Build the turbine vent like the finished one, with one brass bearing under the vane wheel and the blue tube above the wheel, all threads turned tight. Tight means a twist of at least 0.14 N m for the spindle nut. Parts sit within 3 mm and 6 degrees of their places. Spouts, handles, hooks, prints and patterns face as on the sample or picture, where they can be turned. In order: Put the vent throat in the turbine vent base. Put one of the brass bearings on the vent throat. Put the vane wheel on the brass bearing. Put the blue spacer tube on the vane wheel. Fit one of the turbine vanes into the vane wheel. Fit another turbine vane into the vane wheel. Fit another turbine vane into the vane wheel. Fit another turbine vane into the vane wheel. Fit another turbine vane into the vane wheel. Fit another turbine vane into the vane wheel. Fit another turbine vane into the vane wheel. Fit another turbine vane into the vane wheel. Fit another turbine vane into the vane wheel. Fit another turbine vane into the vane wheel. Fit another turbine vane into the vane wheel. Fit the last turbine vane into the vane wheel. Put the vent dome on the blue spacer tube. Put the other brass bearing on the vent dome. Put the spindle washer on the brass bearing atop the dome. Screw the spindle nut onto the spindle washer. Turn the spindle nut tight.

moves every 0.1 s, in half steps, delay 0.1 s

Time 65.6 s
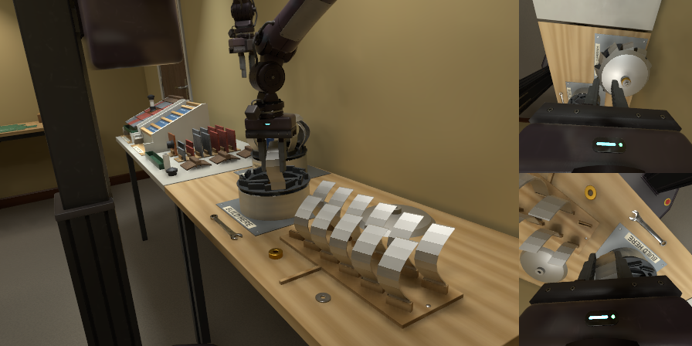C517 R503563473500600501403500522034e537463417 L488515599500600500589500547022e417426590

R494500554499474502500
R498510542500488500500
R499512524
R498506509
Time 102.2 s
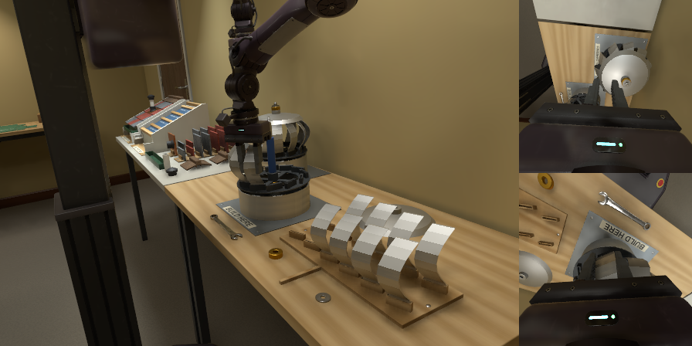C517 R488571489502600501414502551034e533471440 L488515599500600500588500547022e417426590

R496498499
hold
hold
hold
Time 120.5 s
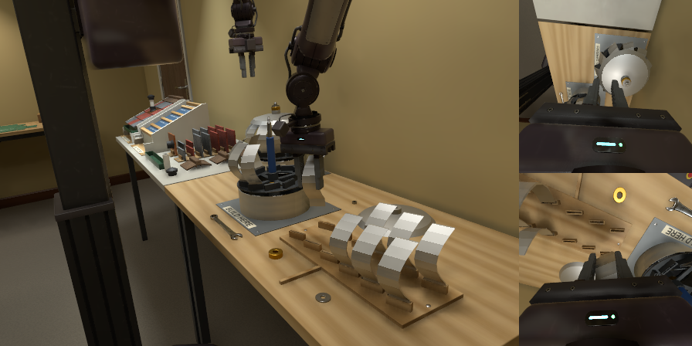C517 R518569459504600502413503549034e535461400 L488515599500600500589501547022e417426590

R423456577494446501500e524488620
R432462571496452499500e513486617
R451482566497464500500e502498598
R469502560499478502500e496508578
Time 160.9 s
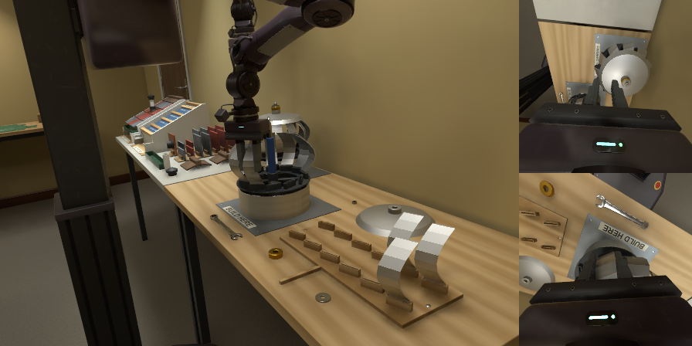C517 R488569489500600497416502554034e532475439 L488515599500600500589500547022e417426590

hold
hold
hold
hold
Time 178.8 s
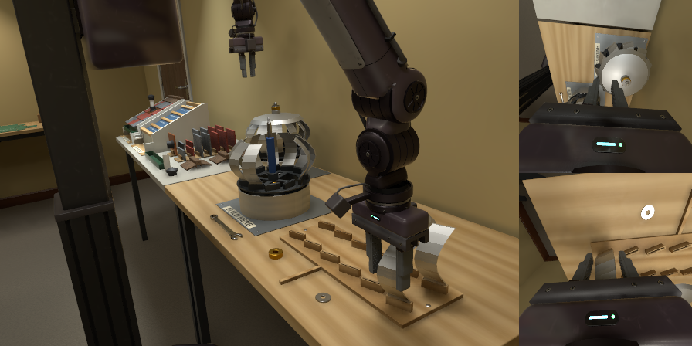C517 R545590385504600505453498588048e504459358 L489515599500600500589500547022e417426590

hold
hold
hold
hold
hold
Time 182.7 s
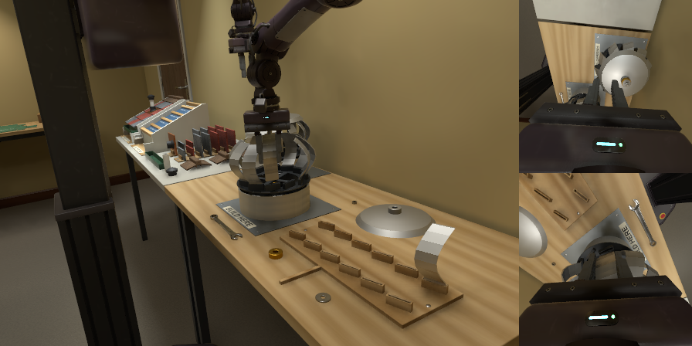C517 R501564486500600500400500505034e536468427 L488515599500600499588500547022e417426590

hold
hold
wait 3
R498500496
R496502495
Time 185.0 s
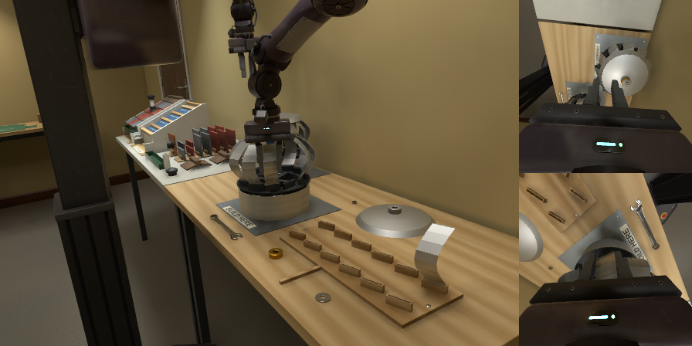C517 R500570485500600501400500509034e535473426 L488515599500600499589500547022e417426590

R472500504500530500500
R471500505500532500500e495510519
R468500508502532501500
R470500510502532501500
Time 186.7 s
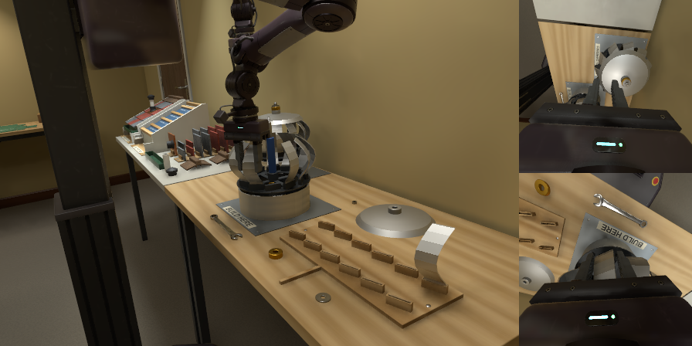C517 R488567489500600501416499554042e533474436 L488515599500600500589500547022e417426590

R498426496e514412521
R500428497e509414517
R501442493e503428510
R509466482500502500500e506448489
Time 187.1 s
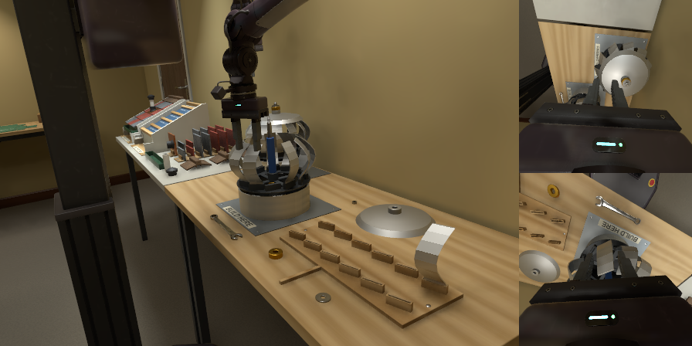C517 R488553489500600501416499554045e536457439 L488515600500600499589500547022e417426590

R524490466500504500500e509474462
R543506445500508500500e514492430
R558514426501510498503e512498400
R567518410501512498500e503496378
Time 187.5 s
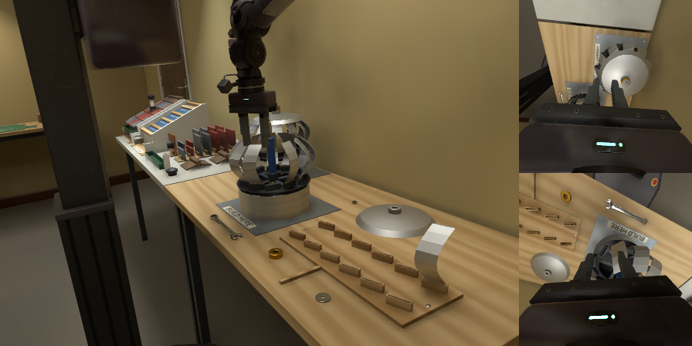C517 R497553478500600501419500558045e538453424 L488515599500600499589501547022e417426590

R572518404501514498500e490494363 Le506498499
R573518402501516498500e477500360
R573518402501516498500e463496368
R575520404501514498500e448512368
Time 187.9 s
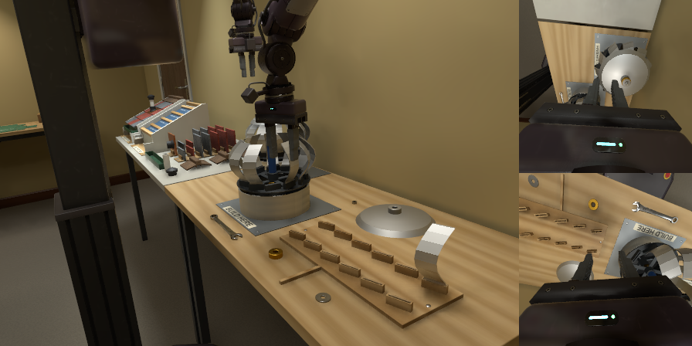C517 R513557457501600502426499567048e533452393 L488515599500600499588501547022e417426590

R575518404501514498500e435520379
R574520401501516498500e433510400
R575520404501516498500e436508423
R573518405501514498500e441510439
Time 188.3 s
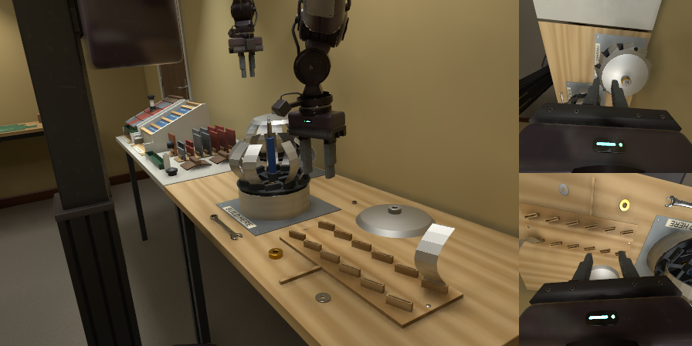C517 R530562436502600504434499575048e518455370 L488515599500600500589500547022e417426590

R573518405501514498500
R573518405501514498500
R573518405501516498500
R573518405501516498500
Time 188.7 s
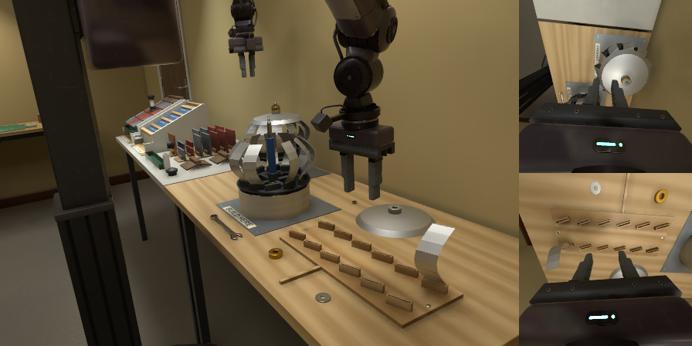C517 R547566415503600505443498582048e508456361 L488515599500600500589500547022e417426590

R569518407500514500500
R562514419501512498500
R550510435501510498500
R532508459
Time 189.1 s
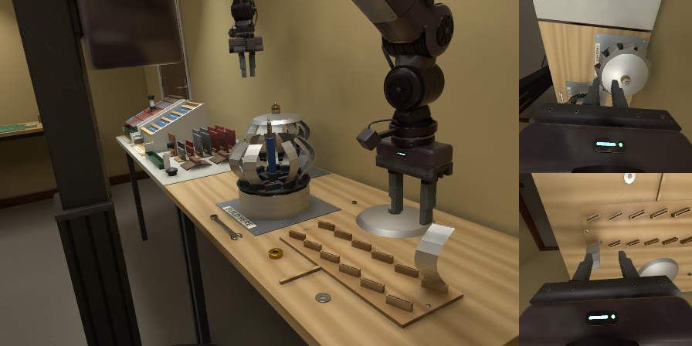C517 R561570396503600505451497587048e507457360 L489515599500600500589500547022e417426590

R516508479498504499500
R505506491
hold
hold
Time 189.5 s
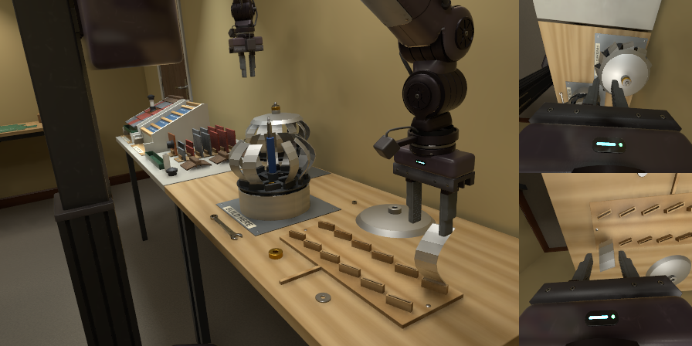C517 R564571393504600505453498588048e508457361 L489515599500600500589500547022e417426590

hold
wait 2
R498496503
hold
R496498502
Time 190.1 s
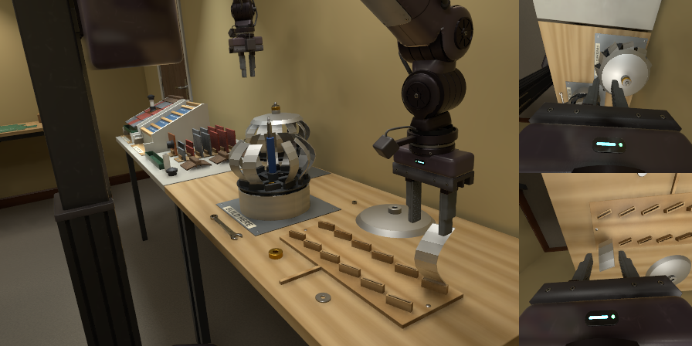C517 R564571394504600505453498588048e508457361 L489515599500600500589500547022e417426590

hold
hold
R496506499
R494518501500502500500
R494538501
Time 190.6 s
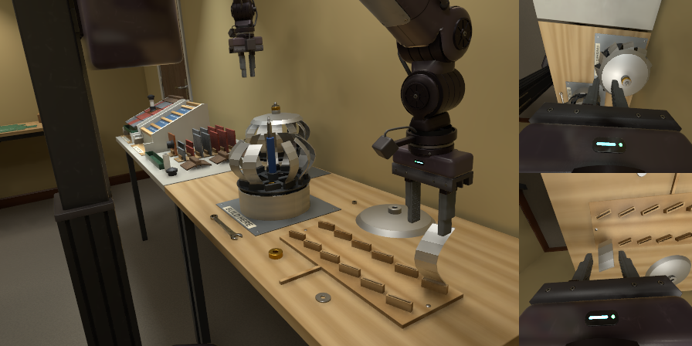C517 R563572394504600505453498588048e509458361 L488515599500600500589500547022e417426590

R497554500
R500560503
R500558503500500500474
R499544502
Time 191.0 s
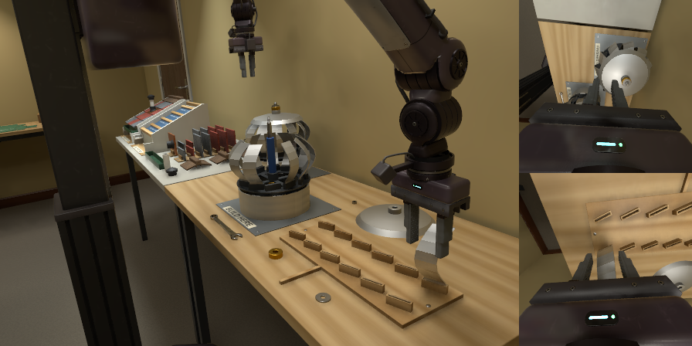C517 R563585394504600505453498588048e515462367 L489515599500600500589500547022e417426590

R499526502
R497510500
hold
hold
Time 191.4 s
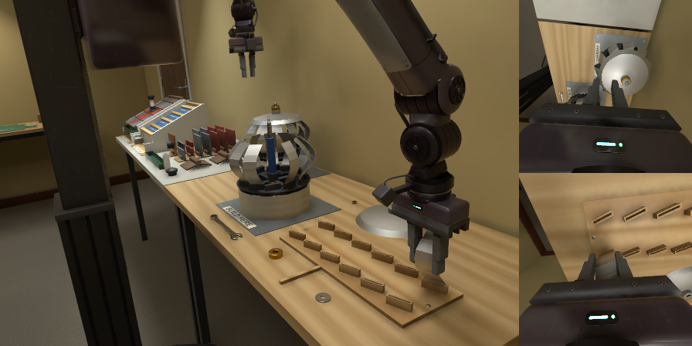C517 R564590394504600505454498589034e516463369 L488515599500600500589500547022e417426590

hold
R494488501
R493476502
R488466509500496500500
R477464523500490500500
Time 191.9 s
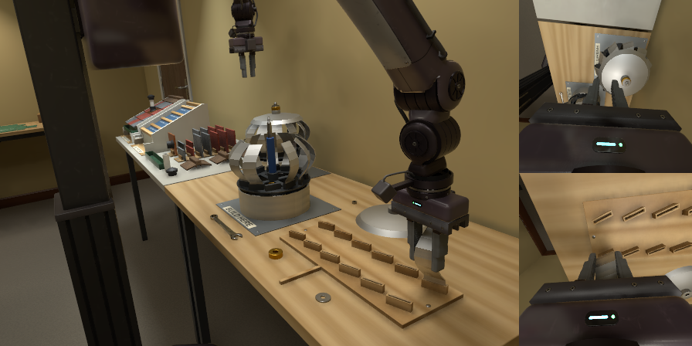C517 R563587394504600504454499589034e514461367 L489515599500600500589501547022e417426590

R460468548502482501500
R451472566498478499500
R440474580497472500500
R433474590497468500500e516496515
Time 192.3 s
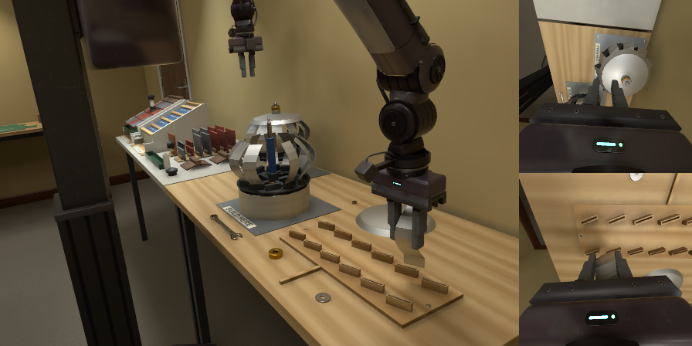C517 R554580406504600504441499581034e512460365 L488515599500600500588500547022e417426590

R429472592497466500500e521496519
R429472592497466500500e528500526
R429472592497468500500e536502535
R429472592499468502500e542504547
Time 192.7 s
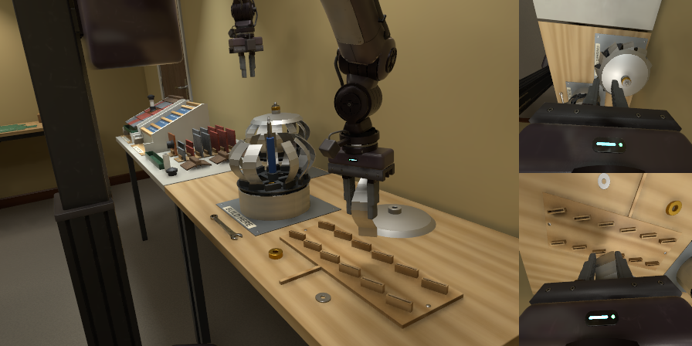C517 R539574426503600503422501563034e518459370 L488515599500600500589501547022e417426590

R430472590499466502500e546504558
R429472592497466500500
R429474592497466500500
R429474592499468502500
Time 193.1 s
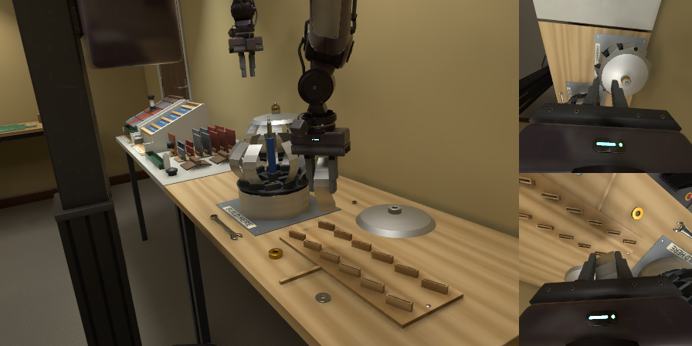C517 R524568447502600501409501541034e528461385 L488515599500600500589500547022e417426590

R429472592499468502500e547504610
R430472590499466502500e541500617
R434472585499468502500e527502619
R439478582499472502500
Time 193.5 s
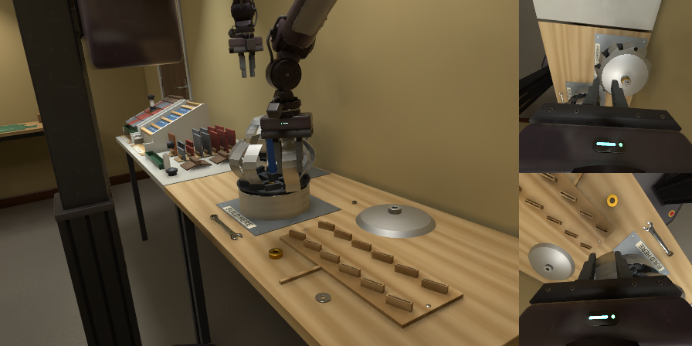C517 R509563467501600500401501517034e537462409 L488515599500600500588500547022e417426590

R456494573499480502500
R476510560499488502500
R491514544
R499512524
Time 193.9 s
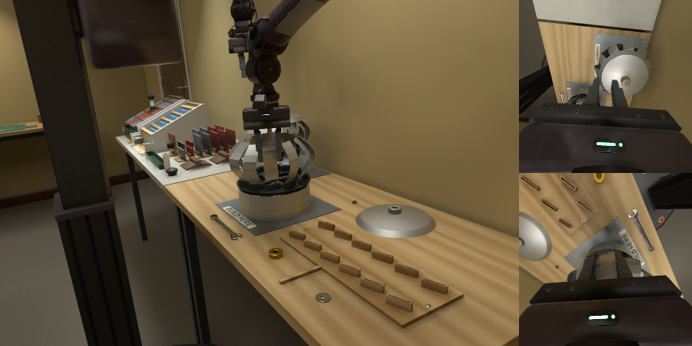C517 R501562483500600499400500503034e537465427 L488515600500600499588500547022e417426590

R500506510
hold
R500500497
hold
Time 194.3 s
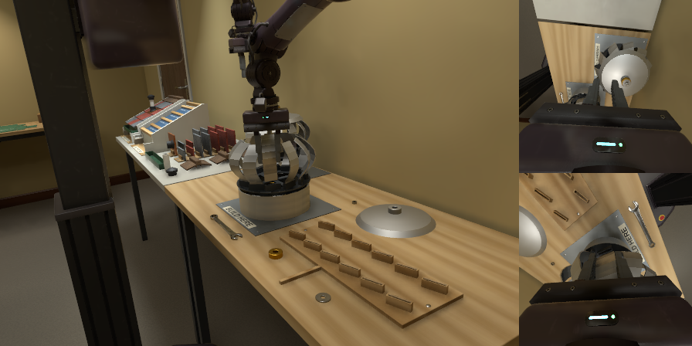C517 R501564485500600499400500504034e537465428 L488515599500600500589500547022e417426590

hold
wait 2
R500498497
R501498496
hold
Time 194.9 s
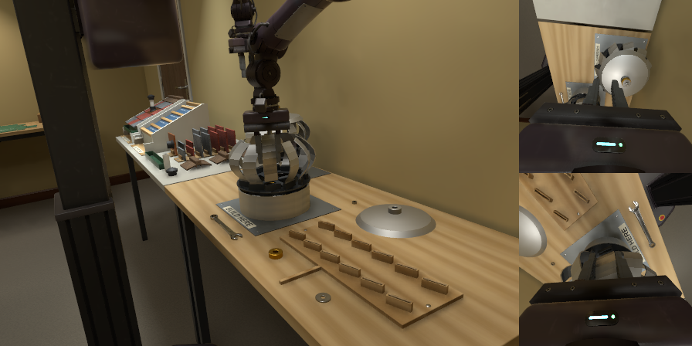C517 R501564485500600499400500504034e537465428 L488515599500600499588500547022e417426590

hold
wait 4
R501502496
R502504494
R502506494
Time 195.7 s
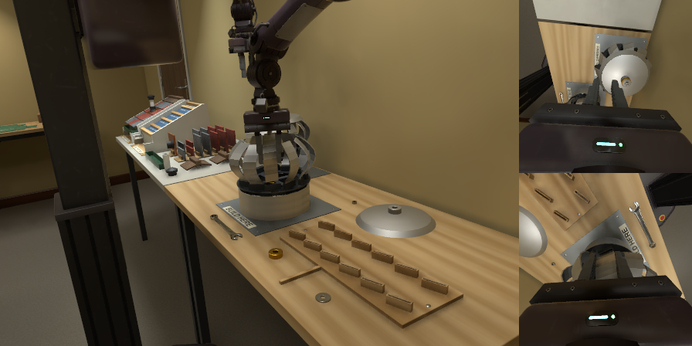C517 R502564485500600499400500504034e537466427 L488515599500600499589500547022e417426590

R501508496502502501500
R500510497
R500510497
R498508499
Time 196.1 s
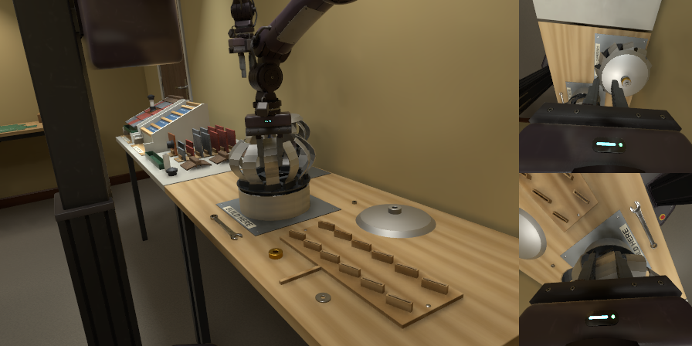C517 R502566485499600500400499504034e536467427 L488515599500600499589500547022e417426590

R498508496
R498508496
R500510497
R500510497
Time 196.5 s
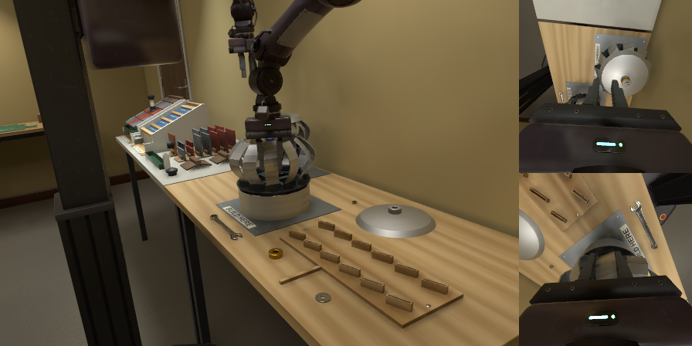C517 R502569485499600500400499504034e536468427 L488515599500600499588500547022e417426590

R500508497
R500506497
hold
R498500496
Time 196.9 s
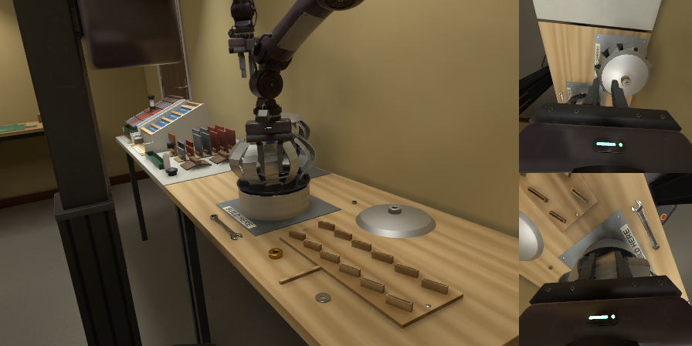C517 R502570485499600500400499504034e536469427 L488515599500600499589500547022e417426590

hold
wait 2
R500500497500500500510
R500500497500500500508e501494506
hold
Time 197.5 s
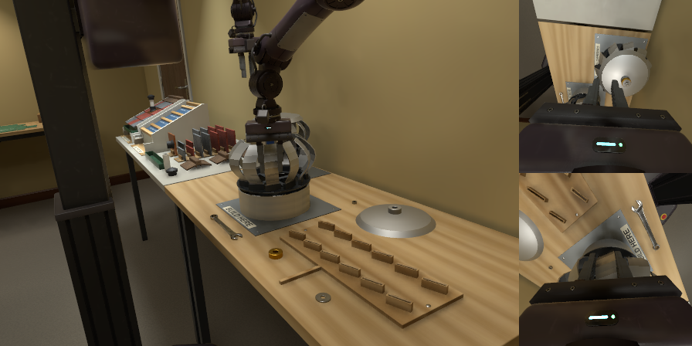C517 R502570485499600500400499504034e536468427 L488515599500600500589500547022e417426590

hold
hold
hold
hold
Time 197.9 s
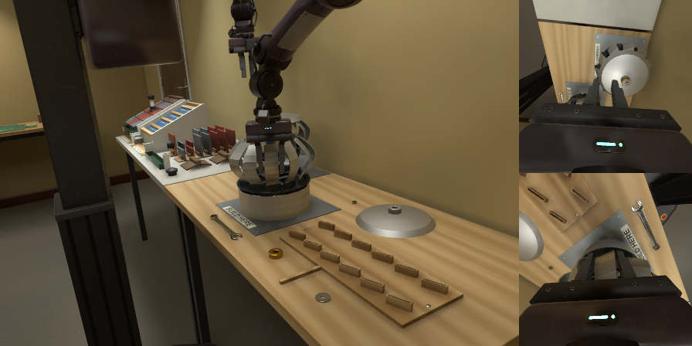C517 R502570485499600500400499504042e536468427 L488515599500600499589500547022e417426590

hold
R498488496
R498474496500500500503
R498450499
R498428499e506456499
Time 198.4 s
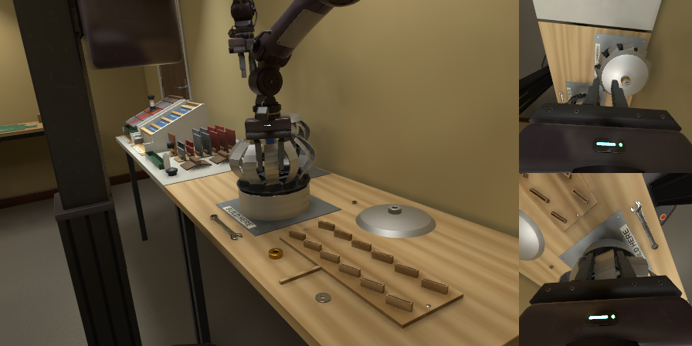C517 R502566484499600500400499504042e537465427 L488515599500600499589500547022e417426590

R501406498e506424502
R502392497e502394504 Le508500499
R504388495500500497500e493380502
R505390494e485382491
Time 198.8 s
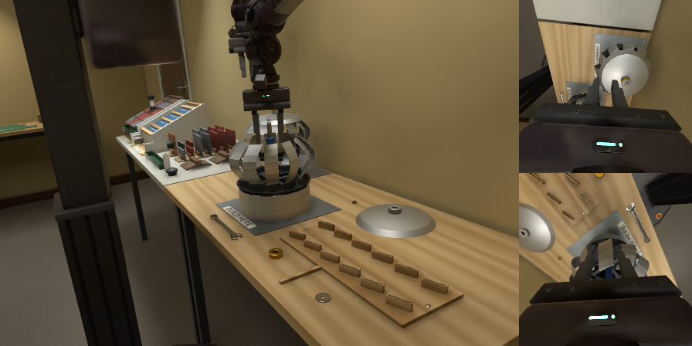C517 R502545485500600500400500504045e537444426 L488515599500600499589501547022e417426590

R505402494e479404484
R505418496e482436481
R505444496e487458485
R502466497e489472491
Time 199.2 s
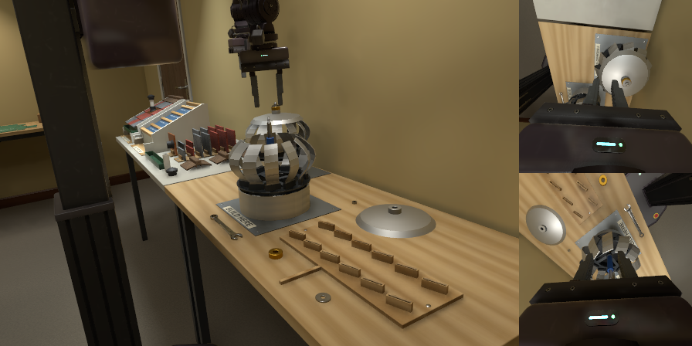C517 R504525484501600500400501505045e533427422 L488515599500600499589500547022e417426590

R500486497e494486498
R498496499
hold
hold
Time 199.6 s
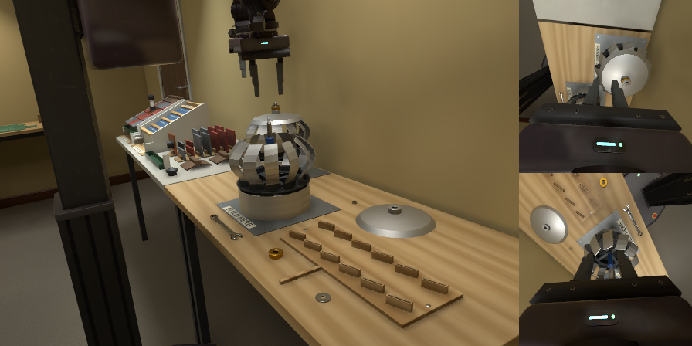C517 R504522484500600500400500504045e532425422 L488515599500600499589500547022e417426590

L498500496
R500510497e502512501 L498508496e507506498
R500526497e502528501 L498524496e507524498
R498540496e502540501 L500538497e506538499
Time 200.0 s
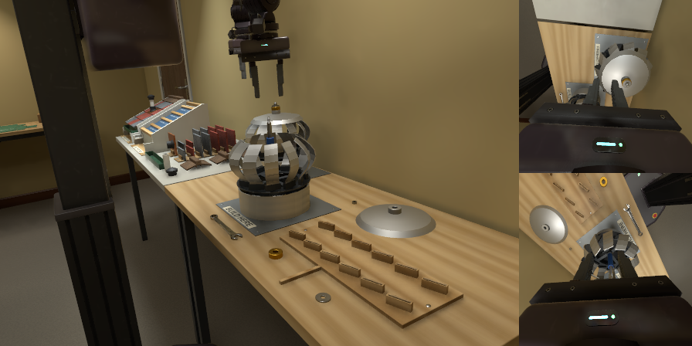C517 R504525484501600500400501504045e532428422 L488518599500600500589500547022e417429590

R500542497e502544501 L500542497e506542499
R500536497e500540500 L500534497e506538499
R500522497e498528499 L500520497e504526498
R498506496
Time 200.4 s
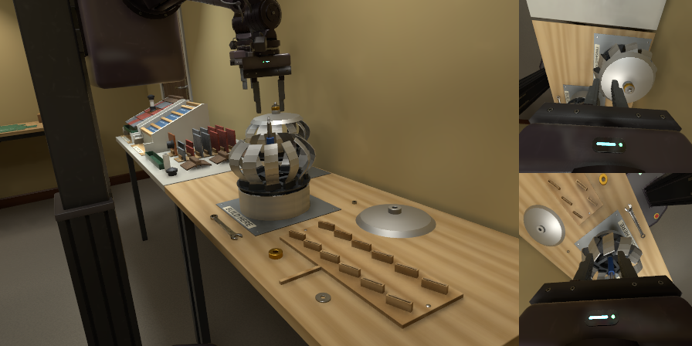C517 R504533484500600500400500504045e532436422 L488526600500600499588500547022e417437590

hold
hold
hold
hold
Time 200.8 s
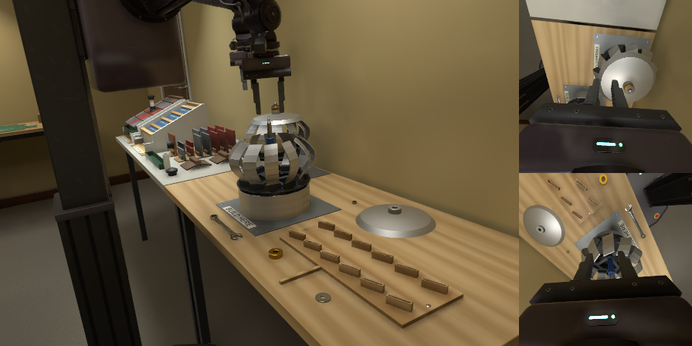C517 R504533484501600500400501504045e532436422 L488526599500600500588500547022e417437589

R508508496500500500507
R522516494
R542532492 L498498496
R561546489500502500500
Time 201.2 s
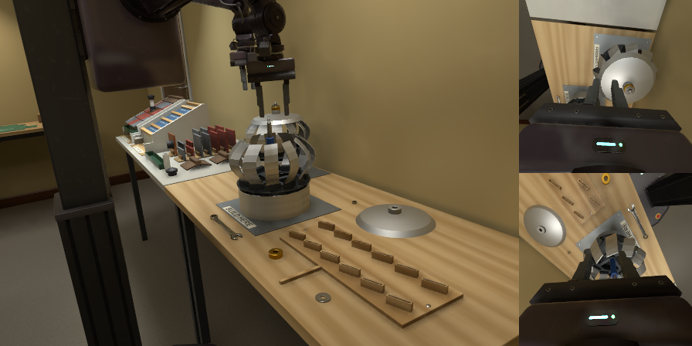C517 R509537484500600500400500504052e533439420 L488526599500600499589500547022e417437589

R579558486500504500500
R591568484e509534485
R595570485501502498500e509532492
R595570485501504498500e509536495
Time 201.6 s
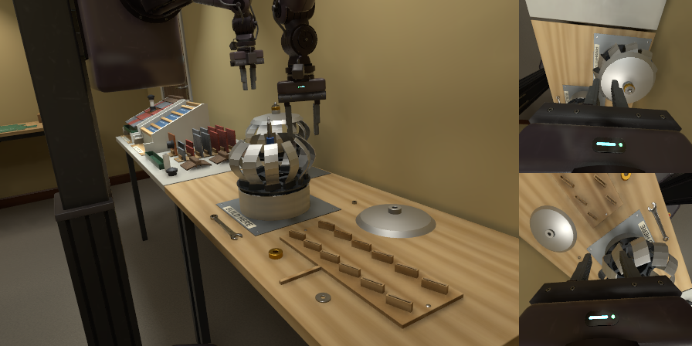C517 R529551481500600500400500507052e536446416 L488526599500600500589500547022e417437590

R592570485e509538502
R594570487500502500500e509542512
R595568488501504498500e509556512
R594570487501504498500
